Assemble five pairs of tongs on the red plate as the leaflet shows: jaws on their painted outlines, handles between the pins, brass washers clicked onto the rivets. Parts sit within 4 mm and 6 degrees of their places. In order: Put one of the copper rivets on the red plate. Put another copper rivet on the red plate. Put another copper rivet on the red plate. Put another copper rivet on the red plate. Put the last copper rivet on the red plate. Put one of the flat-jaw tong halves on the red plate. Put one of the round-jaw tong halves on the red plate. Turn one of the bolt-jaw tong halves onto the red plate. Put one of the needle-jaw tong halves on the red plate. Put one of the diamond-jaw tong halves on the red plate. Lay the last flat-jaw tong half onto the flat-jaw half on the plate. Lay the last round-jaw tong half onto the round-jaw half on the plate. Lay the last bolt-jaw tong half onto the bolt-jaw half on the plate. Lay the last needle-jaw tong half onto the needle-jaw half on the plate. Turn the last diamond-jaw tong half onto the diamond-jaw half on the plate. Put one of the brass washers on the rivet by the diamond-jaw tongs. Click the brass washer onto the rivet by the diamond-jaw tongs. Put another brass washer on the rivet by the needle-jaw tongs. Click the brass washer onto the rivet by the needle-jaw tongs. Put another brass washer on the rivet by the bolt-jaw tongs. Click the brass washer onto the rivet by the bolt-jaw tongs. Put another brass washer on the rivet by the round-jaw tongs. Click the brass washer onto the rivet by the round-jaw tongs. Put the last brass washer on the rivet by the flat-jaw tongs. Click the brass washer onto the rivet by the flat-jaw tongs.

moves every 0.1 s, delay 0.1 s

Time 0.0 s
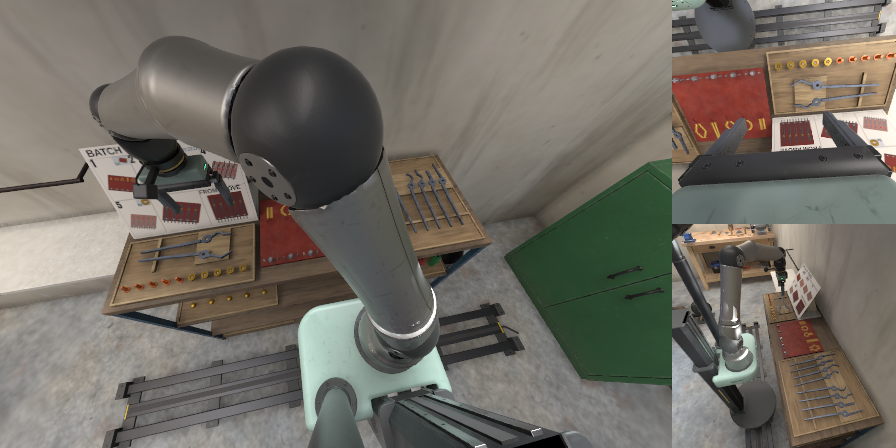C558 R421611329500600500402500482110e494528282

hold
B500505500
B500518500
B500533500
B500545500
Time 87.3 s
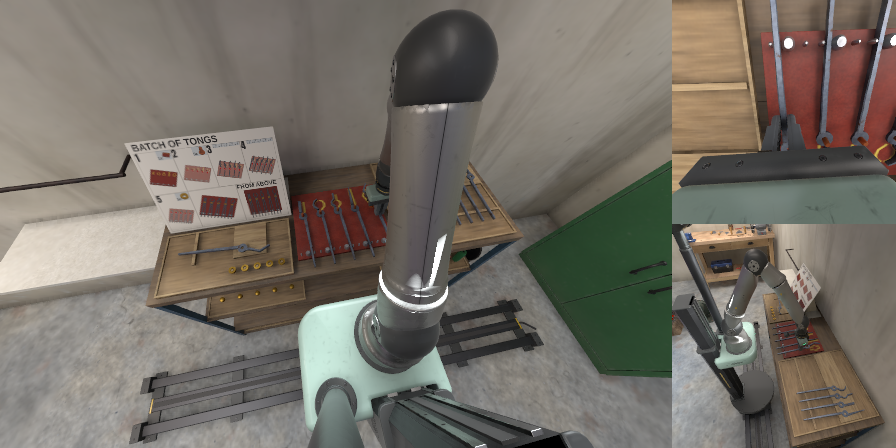C558 R537666362500600500403500476009e526533313

R499509500
R499508500
R500507500
R500505500
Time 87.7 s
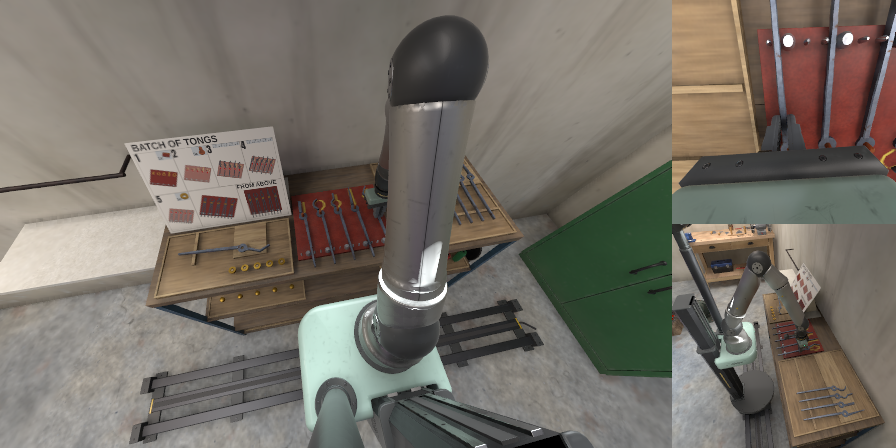C558 R537670362500600500403500476009e526534315

R500502500
hold
hold
R500500500500500500519
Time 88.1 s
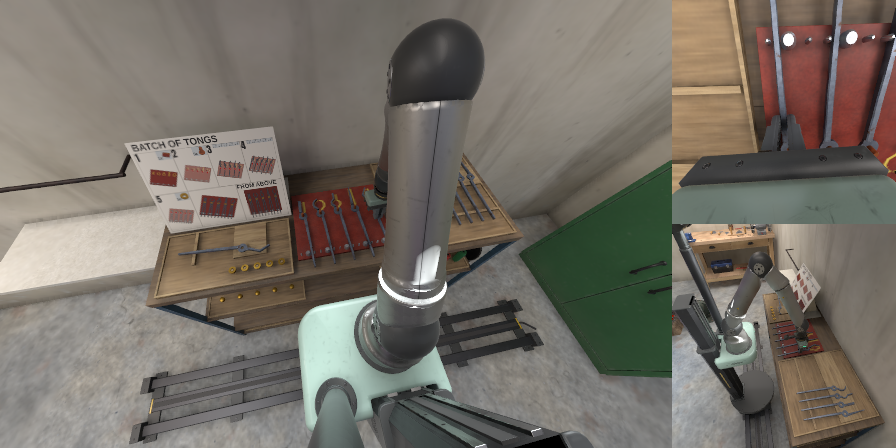C558 R537671362500600500403500476009e526535317

hold
hold
hold
R500496500
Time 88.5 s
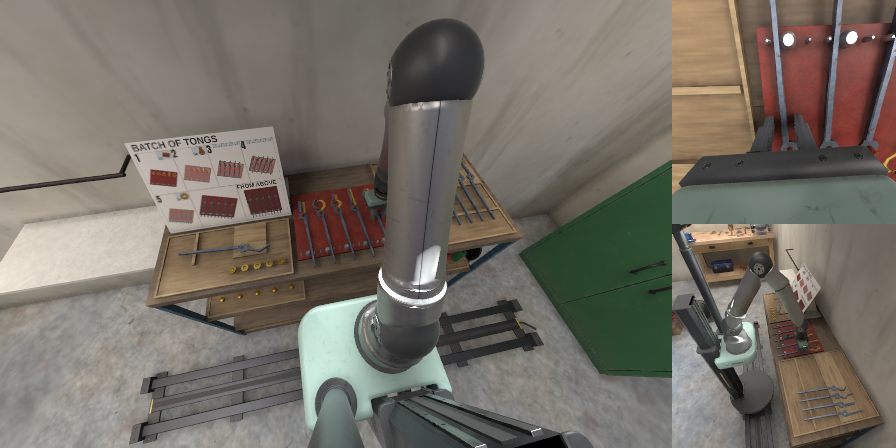C558 R537671362500600500403500476028e526535317

R500489500
R506480502
R516470505
R528471510500501500500
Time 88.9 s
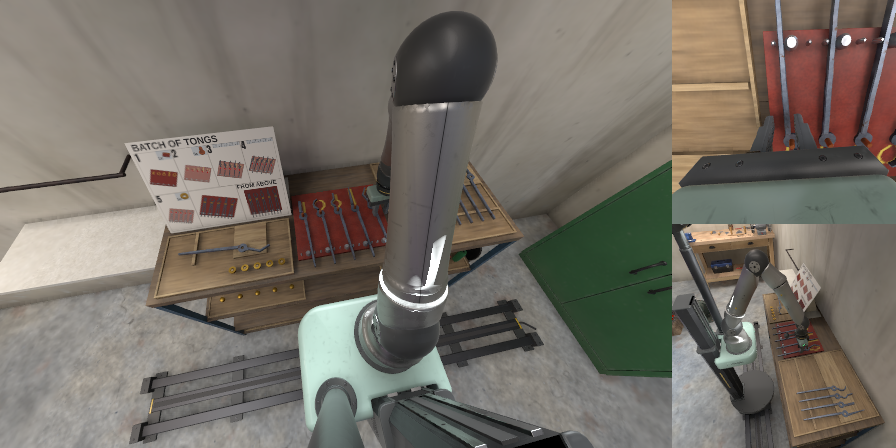C558 R539664363500600500403500476028e526533313

R541482514500502500500
R549494518499502500500
R552499518500502500500
R551500518500502500500
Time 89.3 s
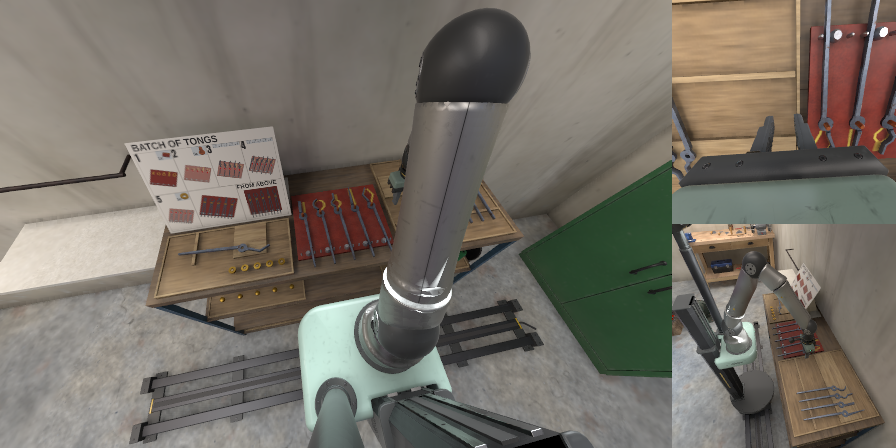C558 R558658369500600500402500479028e533532312

R551500518500502499500
R551500519500502499500
R552500518500503500500
R552500518
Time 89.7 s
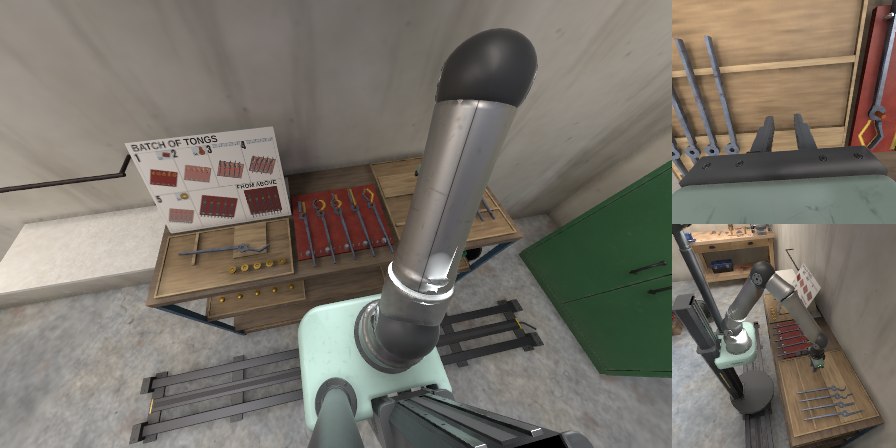C558 R581657377500600499402500482028e542538320

R551500518501502500500
R551500518501502499500
R551501518500502499500e523524518
R549502518500502500500
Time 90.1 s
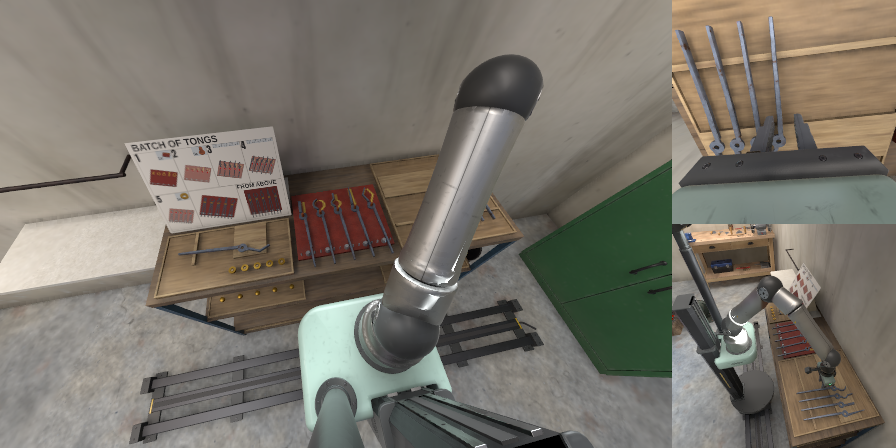C558 R604657385500600500401500485028e554546327

R546504517501502500500
R537507513501502499500
R523509509
R511508504
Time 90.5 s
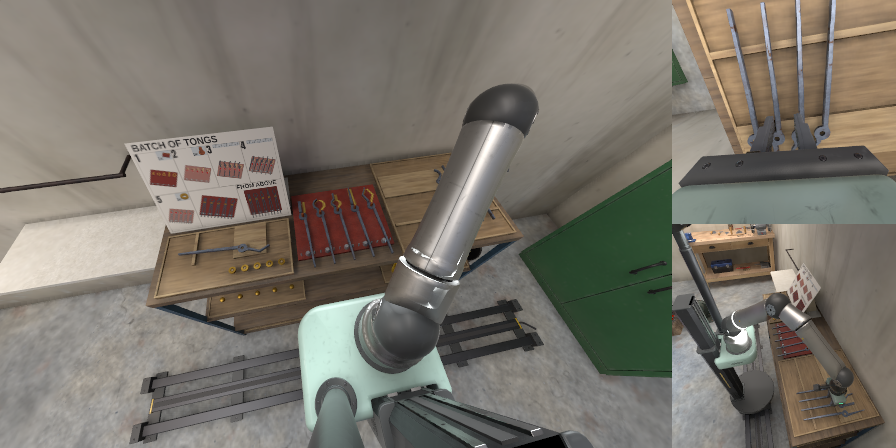C558 R622660391500600500401500488028e565558333

R504503501500500500500
hold
hold
R499500500
hold
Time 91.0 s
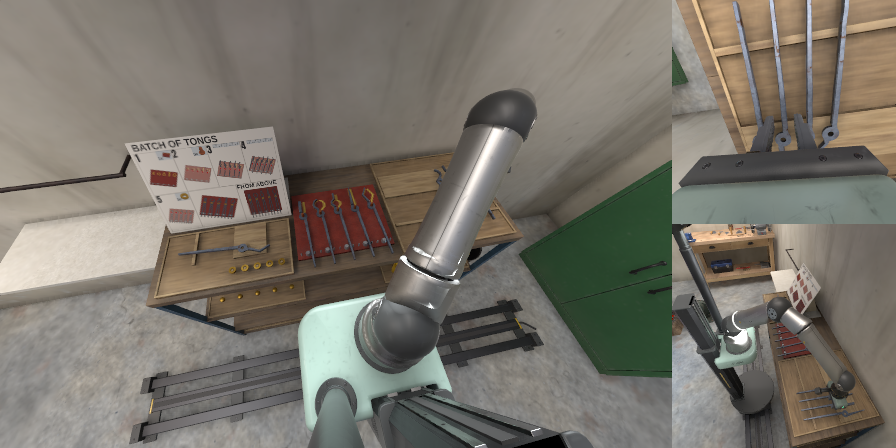C558 R624661392500600500401500488028e567561335

hold
R499500500
hold
hold
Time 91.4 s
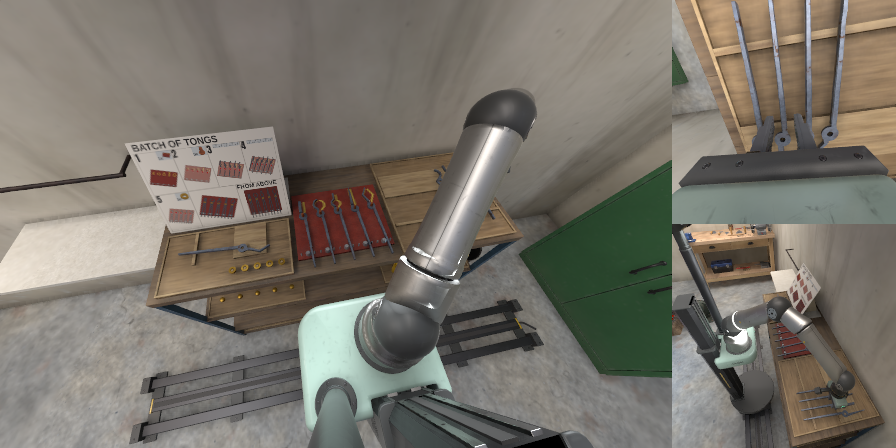C558 R623661392500600500401500488028e567561335

hold
R501506500
R502512500
R501514500
R500512500
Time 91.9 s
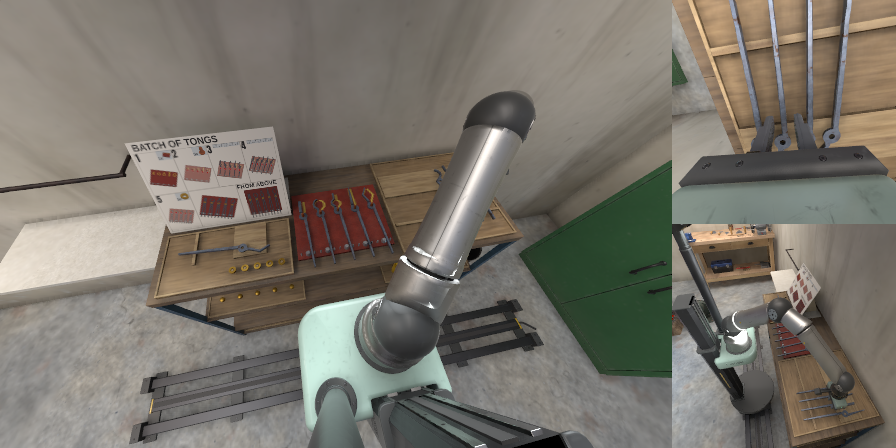C558 R624664392500600500401500488028e568562335

R500509500
R500505500
R500502500
hold
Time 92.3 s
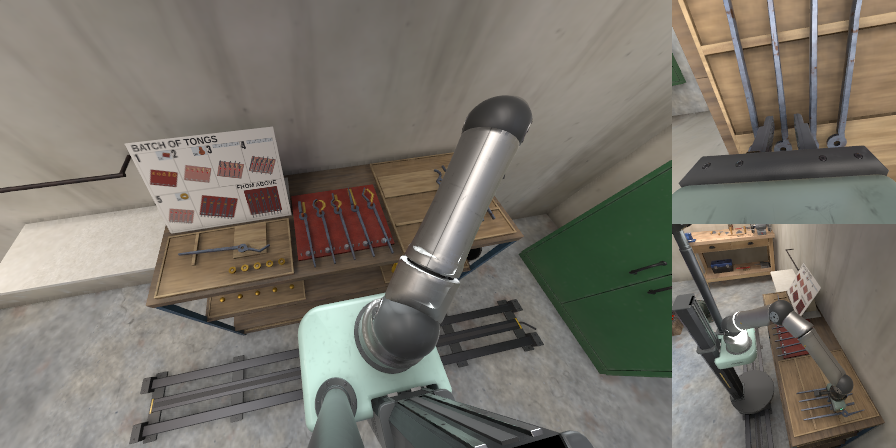C558 R624668392500600500401500488028e569564336

R500500500500500500472
hold
hold
hold
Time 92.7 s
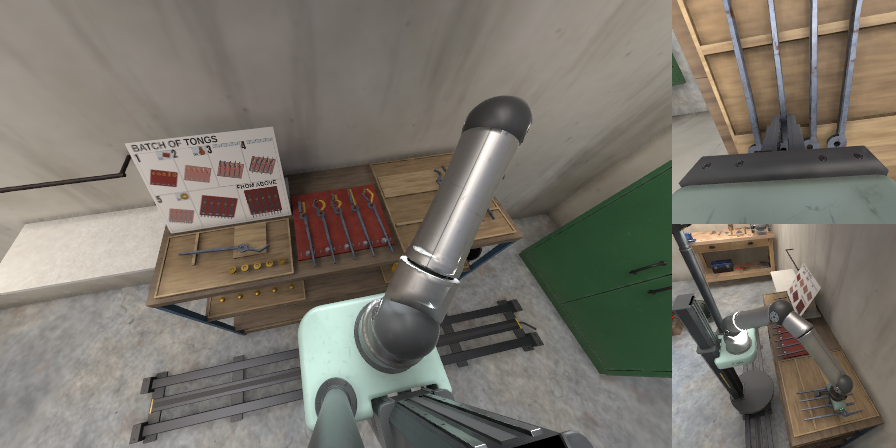C558 R623668392500600500401500488008e569564336

hold
hold
R501500500
hold
R502500500
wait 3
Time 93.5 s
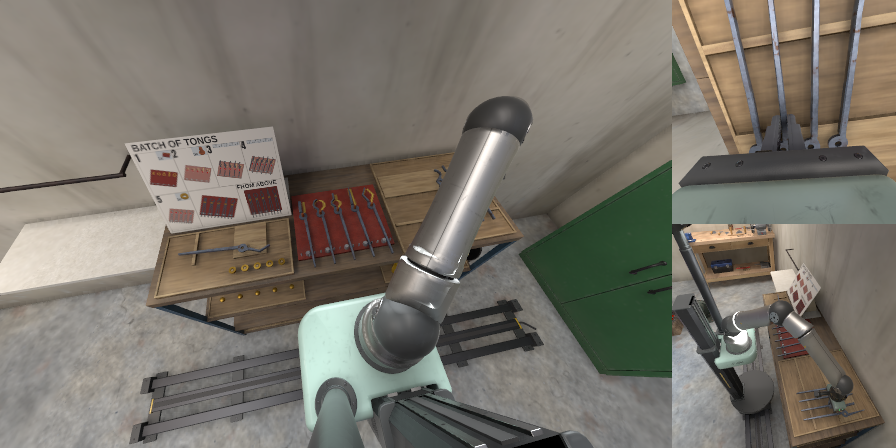C558 R624668392500600500401500488009e569564336

R500493500
R498485499
R489474496
R477469493
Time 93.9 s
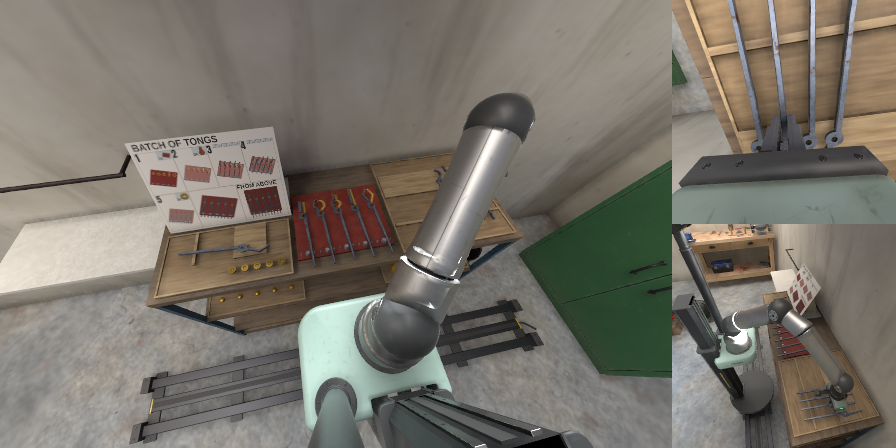C558 R622662391500600500401500488009e567560334

R463476490
R453488487
R449495486
R449498486
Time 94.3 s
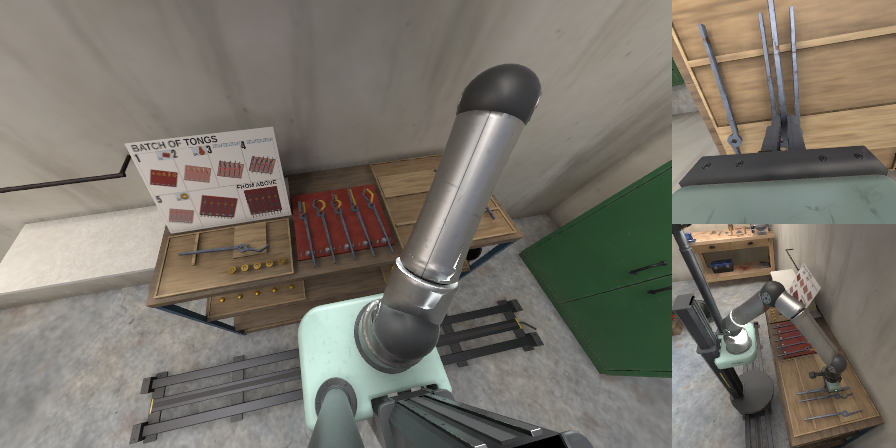C558 R606655387500600500401500488009e558550329

R448500486
R448499485e470482486
R449499485
R449499486
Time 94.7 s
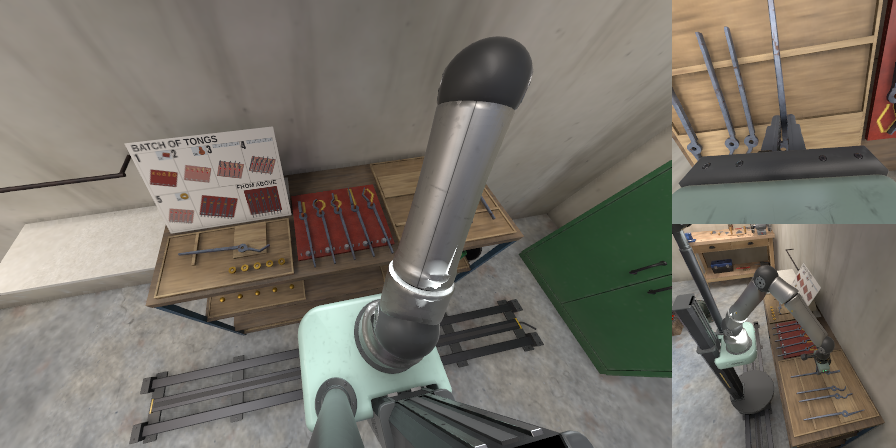C558 R580655380500600500401500488009e542539321

R448499486
R449499485
R449500486
R448500486
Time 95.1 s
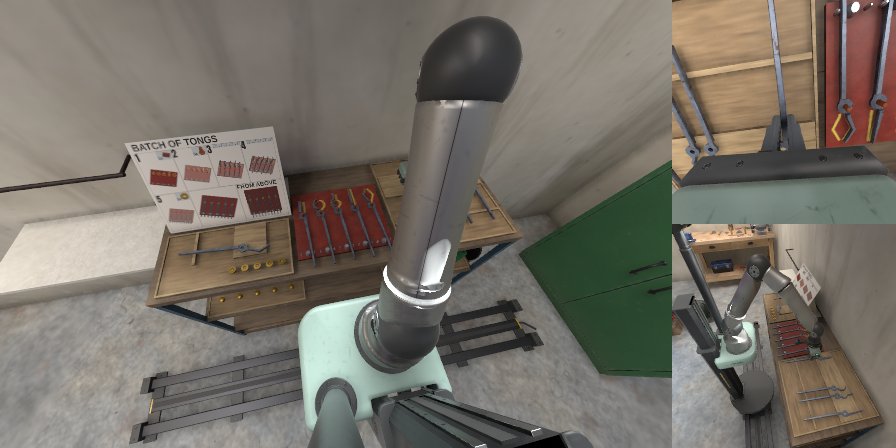C558 R560655374500600500401500488009e534534316

R449499485
R449499485
R449499486
R449500486
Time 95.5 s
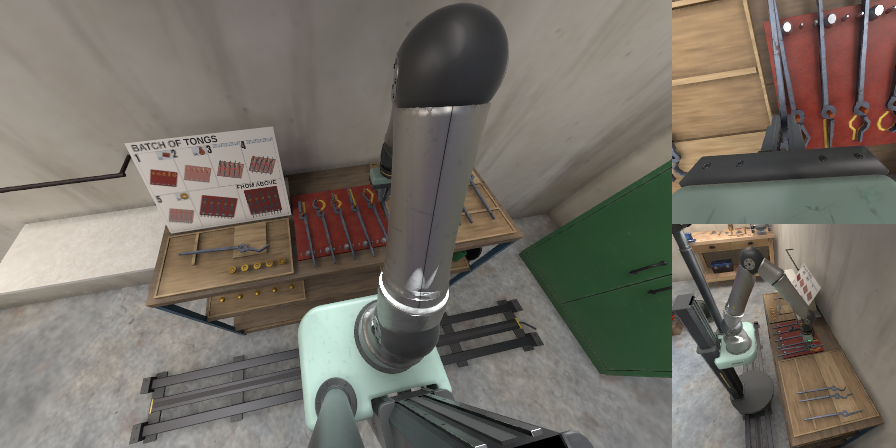C558 R534655367500600500401500488009e523530307

R449500486
R448500485500500500500
R448499485
R449499485
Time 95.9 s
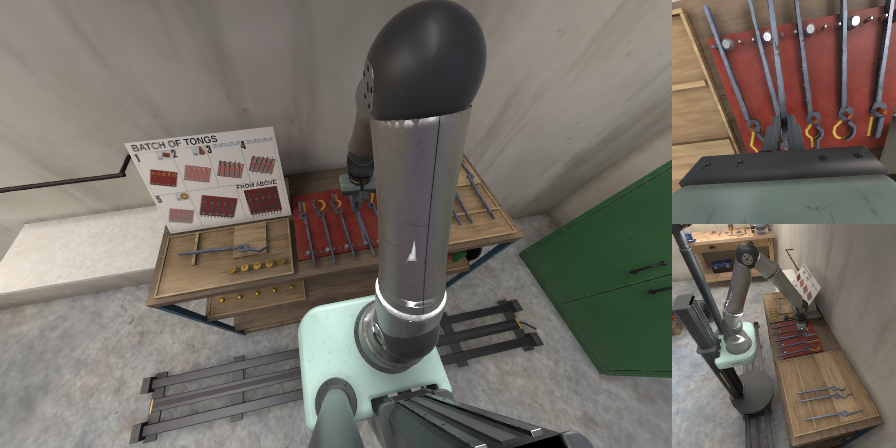C558 R514655361500600500401500488009e518528303

R449499486
R449500486
R449500486
R449502486
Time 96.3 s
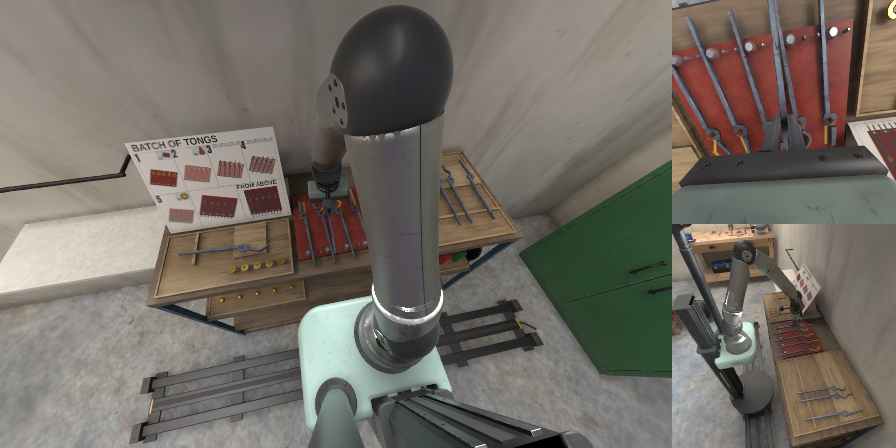C558 R491655355500600500401500488009e510528299

R453507487
R460513489e475509502
R475515493
R489513497
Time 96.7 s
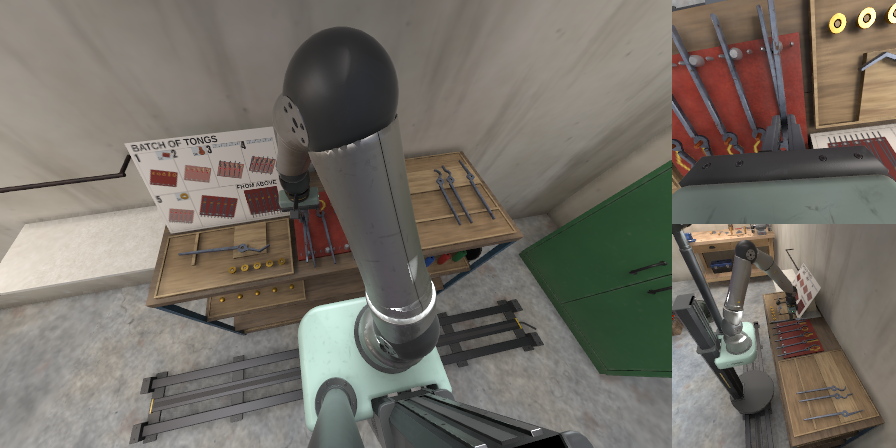C558 R472660350500600500401500488009e500531298

R498508499
hold
hold
hold
hold
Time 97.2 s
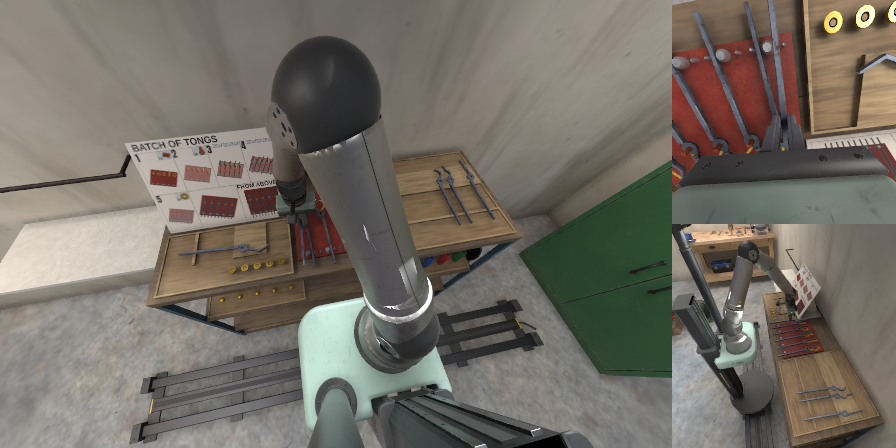C558 R470663349500600500401500488009e497533300

hold
R499499500
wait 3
R500505500
R500510500
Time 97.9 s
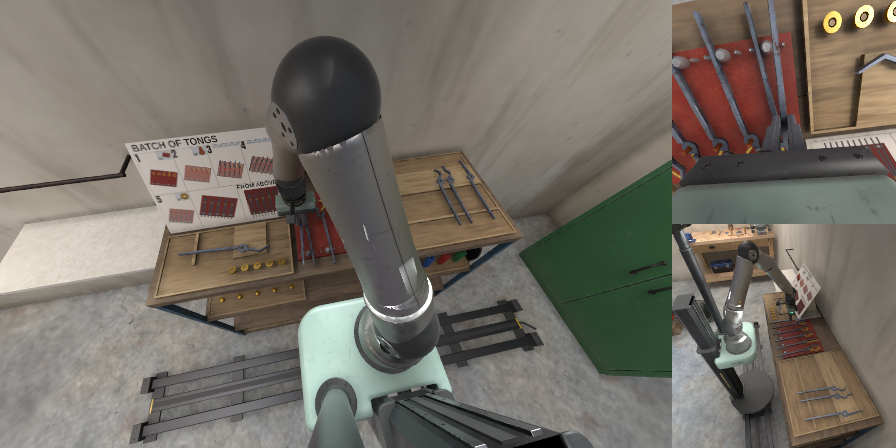C558 R470662349500600500401500488009e497533300

R500510500
R500507500
R500505500
R500506500
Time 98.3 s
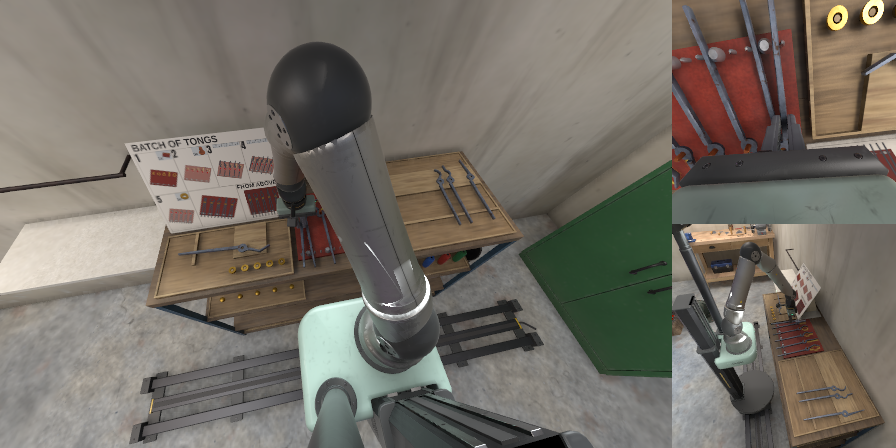C558 R470667350500600500401500488009e495535303

R500505500
R500503500
R500502500
hold
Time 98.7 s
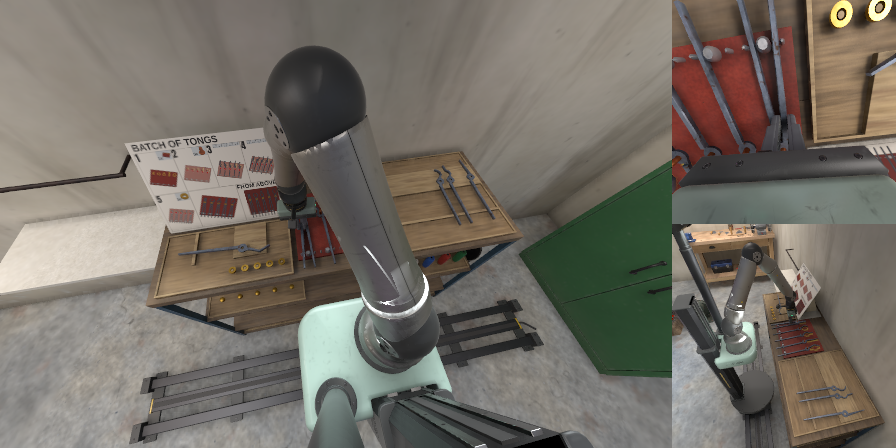C558 R470669349500600500401500488009e494536304

hold
hold
R500500500500500500519
hold
hold
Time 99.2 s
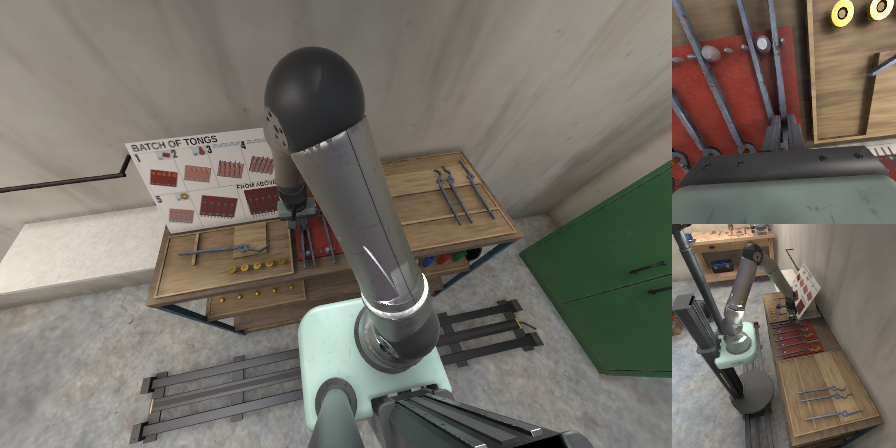C558 R470669350500600500401500488009e494536304

hold
R500496500
R500489500
R506480502
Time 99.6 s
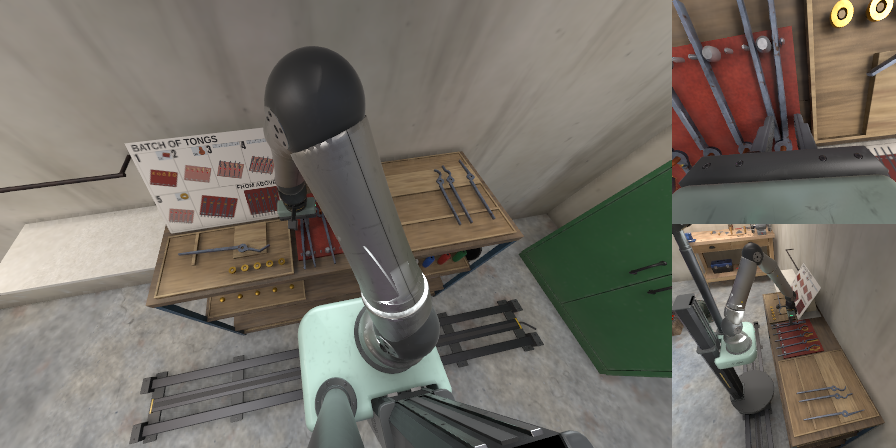C558 R470668349500600500401500488028e495535303

R516471505
R529472509
R542483512
R550493515
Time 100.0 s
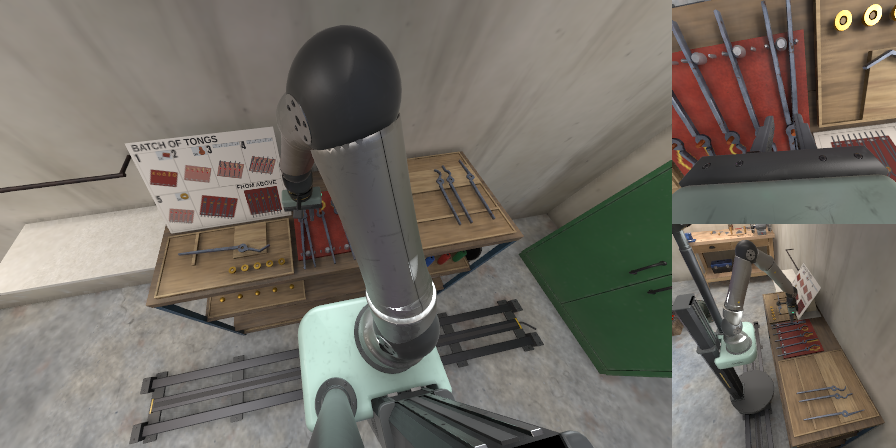C558 R479657352500600500401500488028e505529299

R552498516
R551500516
R552500515
R552500515
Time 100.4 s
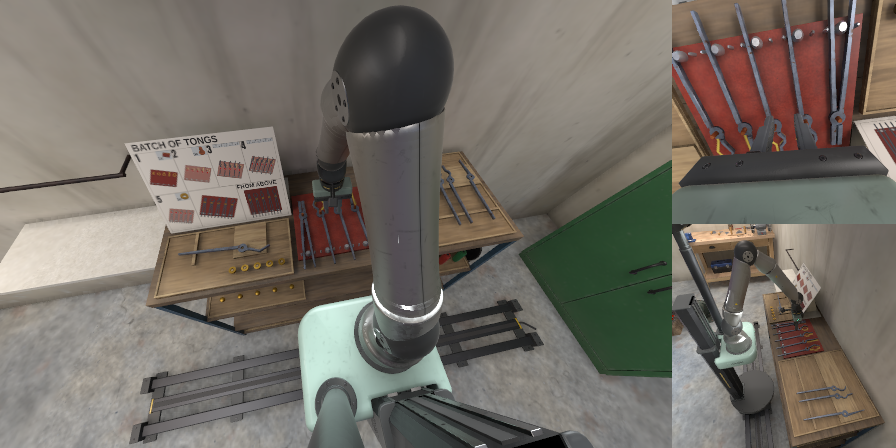C558 R502656359500600500401500488028e514529302

R552500516
R552500516
R552500516
R551500515
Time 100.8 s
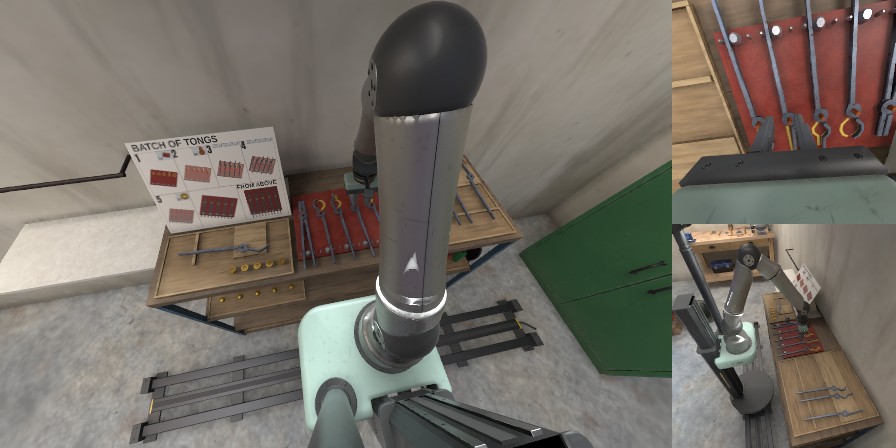C558 R523656365500600500401500488028e520529305

R552500515
R552500516
R552500516
R552500516e517510517
